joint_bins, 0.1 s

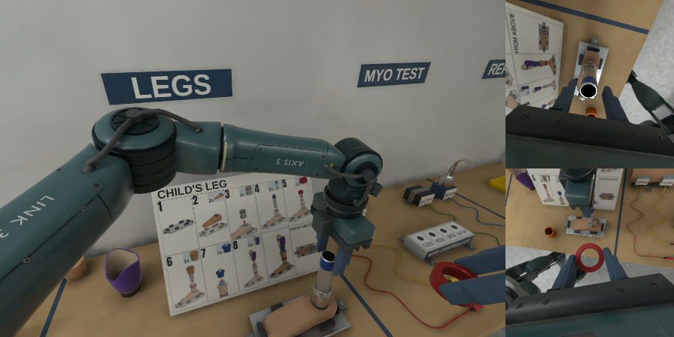R joints 112 78 -85 138 -74 72 14, 346 -192 325, 34 41 -85, 76 -65 -1, 47. L joints 103 -2 -104 73 -74 81 11, 467 -70 201, 1 2 -100, -87 -49 -2, 47. Torso joints 395. Base. Camera 119 17 570, 87 17 -47, 19 -98 0

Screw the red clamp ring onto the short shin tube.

124 117 126 123 121 124 133 86 132 141 132 139 129 133 106 134 128 128 128 128
